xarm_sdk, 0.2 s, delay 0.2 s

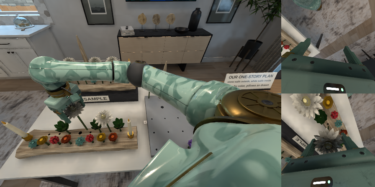R 510 -42 213, 0 0 -100, -50 86 0, 81. L 326 424 309, 0 0 -100, 0 100 0, 110. Base. Head -43 44. Camera 106 -56 604, 52 -49 -70, -68 -73 0
right.set_servo_cartesian([510.1, -41.6, 213.0, -180.0, 0.1, -149.8])
right.set_gripper_position(629)
left.set_servo_cartesian([326.2, 423.9, 308.9, -179.9, -0.1, -180.0])
left.set_gripper_position(850)
base.move(0.0, 0.0, 0.0)
head.move(-43.2, 44.3)

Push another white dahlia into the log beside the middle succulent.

right.set_servo_cartesian([502.1, -47.7, 196.6, -180.0, 0.0, -149.8])
right.set_gripper_position(604)
left.set_servo_cartesian([326.1, 423.8, 309.0, -179.9, -0.1, -180.0])
head.move(-43.1, 44.3)
